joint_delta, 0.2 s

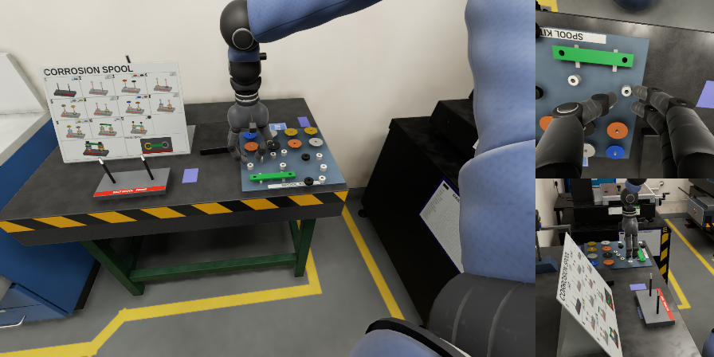R joints 125 36 -126 114 -67 20 86, 705 -212 63, 0 0 -100, 23 97 0, 23, tips 0 -23 176, 15 22 178, -15 22 178. Torso joints 511. Base. Camera 133 -36 531, 67 -27 -69, -38 -93 0

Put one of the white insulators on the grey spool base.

R488505509501495489499501t500500500i500500500m500500500 T501 B500500500
